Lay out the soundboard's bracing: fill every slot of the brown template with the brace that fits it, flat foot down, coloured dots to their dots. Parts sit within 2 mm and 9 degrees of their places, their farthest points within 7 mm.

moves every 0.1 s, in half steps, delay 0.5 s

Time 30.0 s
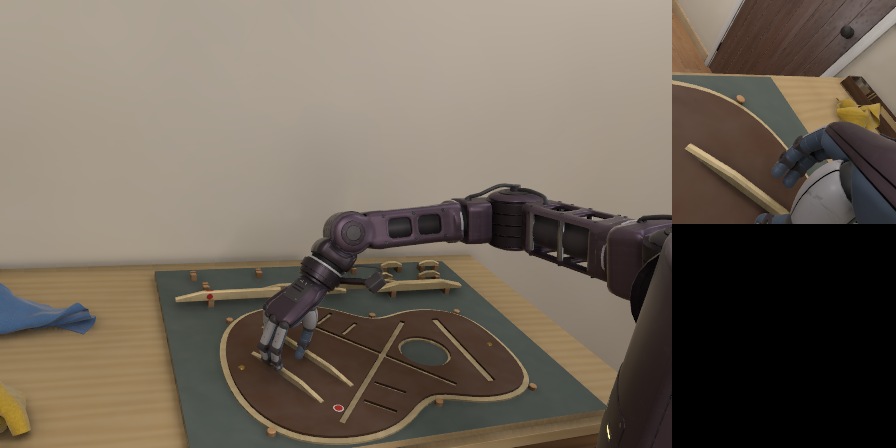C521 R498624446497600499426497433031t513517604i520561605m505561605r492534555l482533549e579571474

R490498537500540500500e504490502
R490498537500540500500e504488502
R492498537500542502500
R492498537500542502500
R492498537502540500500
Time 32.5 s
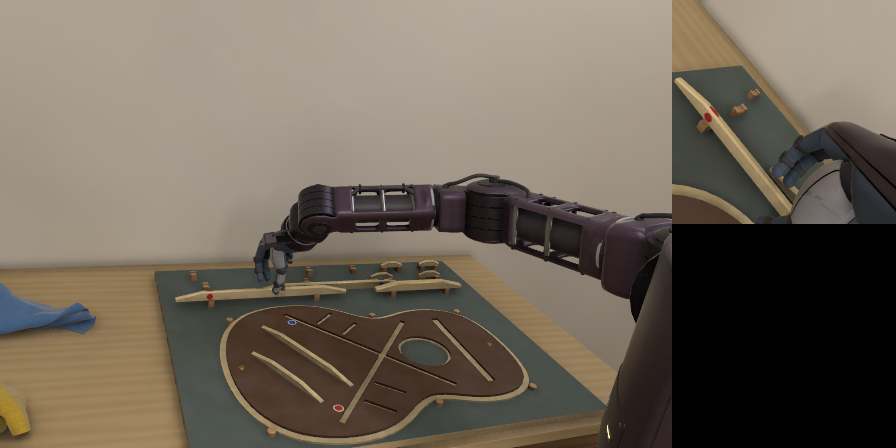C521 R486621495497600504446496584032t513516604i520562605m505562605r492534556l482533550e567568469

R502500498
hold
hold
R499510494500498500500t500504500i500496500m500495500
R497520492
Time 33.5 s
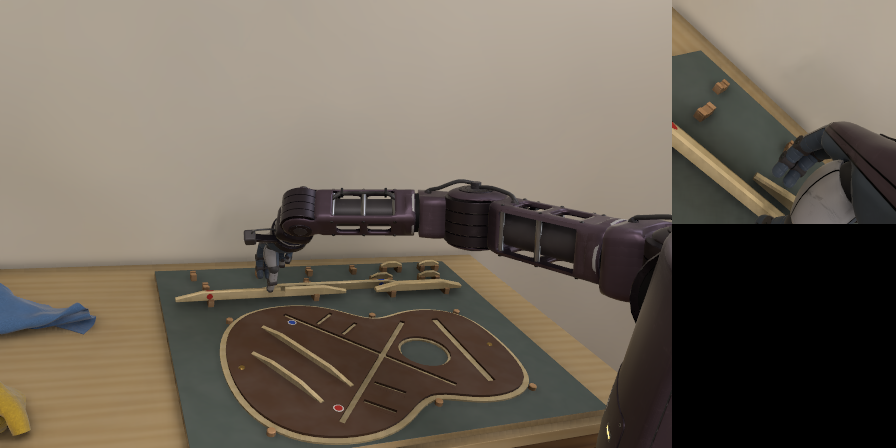C521 R485624501498600505466494594031t513517604i520561605m505561605r492534556l482533550e560570465

Rt500504500i500497500m500495500
Rt500504500i500497500m500495500
Rt500504500i500497500m500495500
Rt500504500i500496500m500495500
Rt500502500m500499499
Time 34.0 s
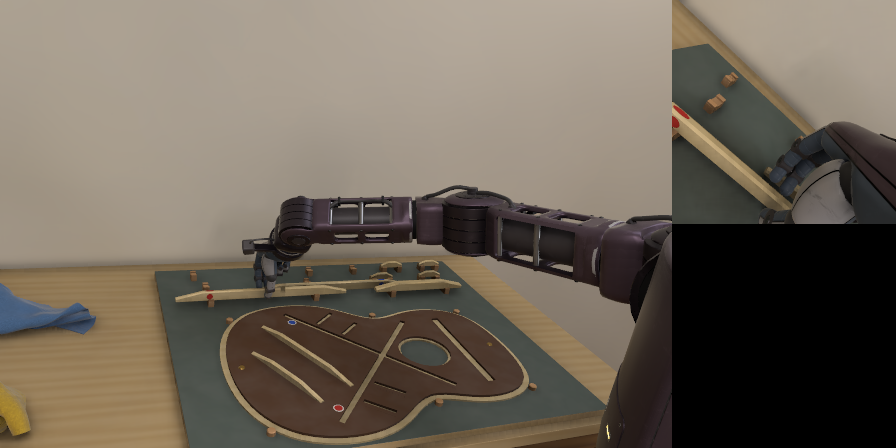C521 R484627501498600505466494594018t512523604i520555605m505552605r492534556l482533550e560572464

Rt500499500i500496500m500500499
Ri500496500
R502492496i500496501
R502486496i500496500
R502480496500498500500t500502500i499498500
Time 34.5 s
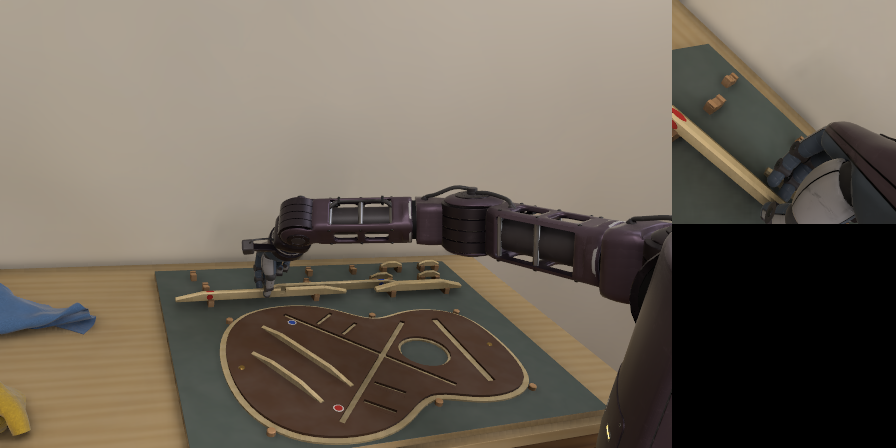C521 R484627501498600505466495594008t513527604i520550605m506546606r492534556l482533550e560572464

R507476493500496500500t500505499i499499499m499498499r500500499l500500499
R522468478500490500500r500500498l500500498
R542462462500480500500t500505500i500498500m500496500r499500500l500499500
R562468446500470500500r500500501l500500501e590480549
R575480433500462500500t500503501l500500501e598482546
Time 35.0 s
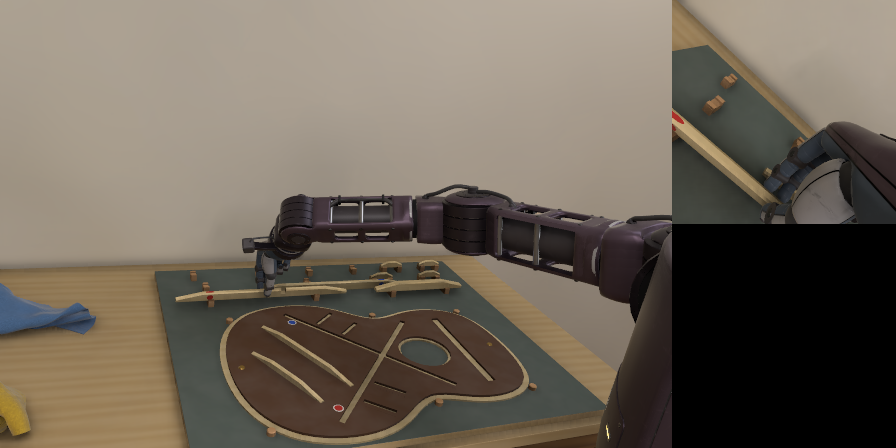C521 R484626501498600505466495594007t513526605i520545606m506546605r492534556l482533550e560571464

R582492426500460500500t500504500e599488538
R584498424498458500500t500502499i500498499e596492529
R582500424498458498500t500504498i500497499m500498499r500500498l500500499e594490523
R582500426498458498500l500500498
R582500426498460498500t500503499r500500498
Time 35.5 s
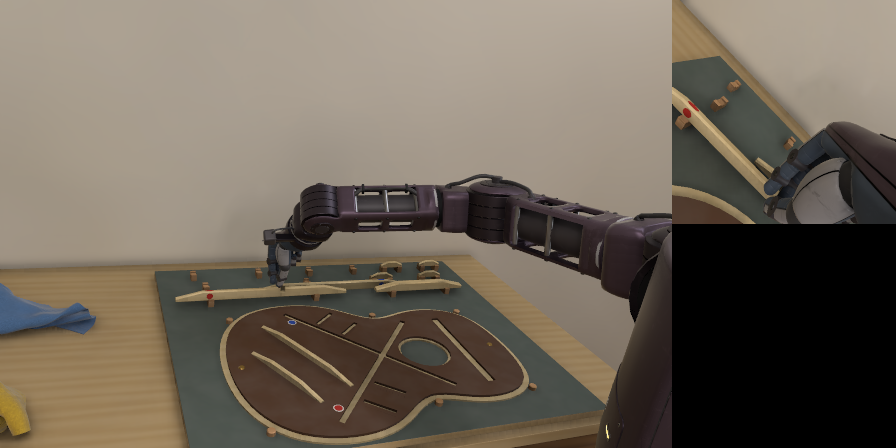C521 R491619494497600505454494589000t513532604i520543606m505543605r491533555l482533550e572568472

R582500426498460500500r500501498
R580508425500460500500l500500499
R575516429500460498500
R560524443498468498500
R540528462498478498500
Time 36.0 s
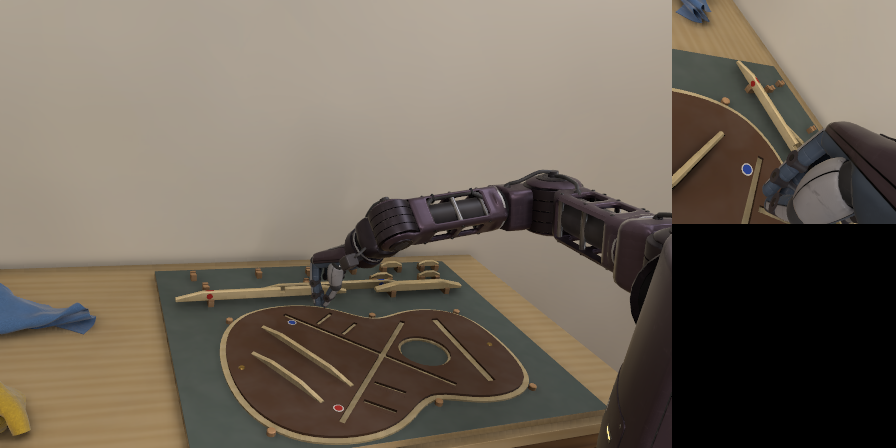C521 R511618477496600504426494567000t513534604i520541605m506542605r492534554l482533549e595565479

R522526480
R509520489500494500500
R503512494
hold
hold
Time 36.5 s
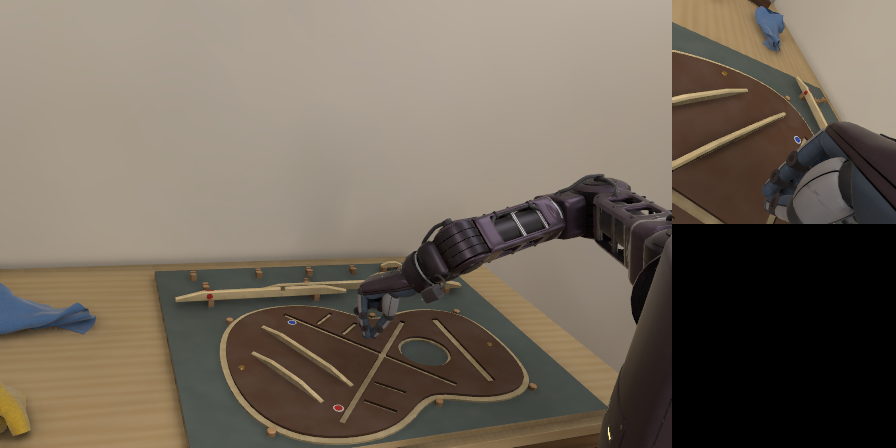C521 R530620460495600503409494541000t513534604i520541605m506542605r492534552l482533547e613564479

hold
hold
hold
R498500500
hold
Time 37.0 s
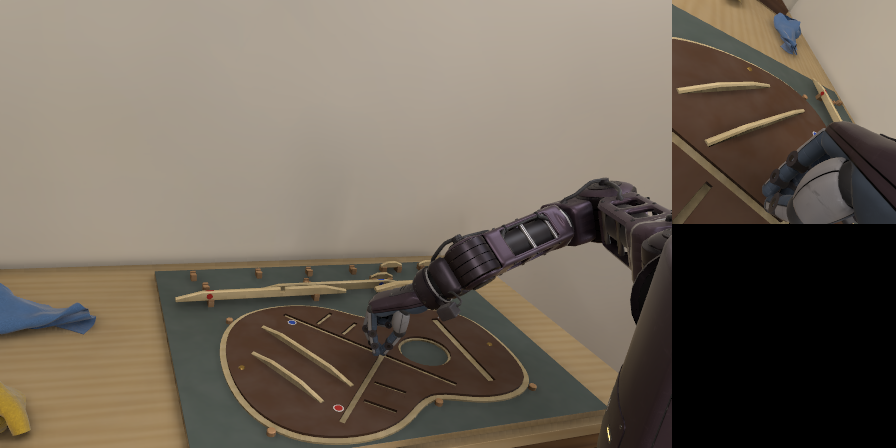C521 R533625457495600502407495535000t513534604i520541605m506542605r492534552l482533547e615565479

R498500498
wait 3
R496494502500502500500t500501500i500501500m500501500
R489486507500506500500t500494500i501508501m500508501r500500501l501500501
R474480522500514500500t500486501i501516501m501517501r500499502
R456478536500520500500t500484500i500518500m500518500r500499503l500500501
R439484550500530500500r500500502l500500502e447496505
R430490560500536500500
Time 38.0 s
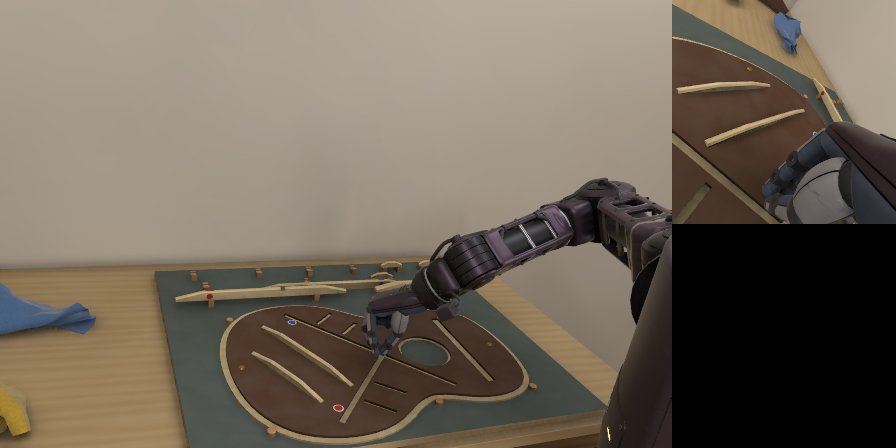C521 R532625457495600502407495535000t513534604i520541605m506542605r492534552l482533547e615565479

R423494565502538500500i499503500
R421498567502540500500
R423500567502540500500
R423498567502540500500
R423498567502538500500
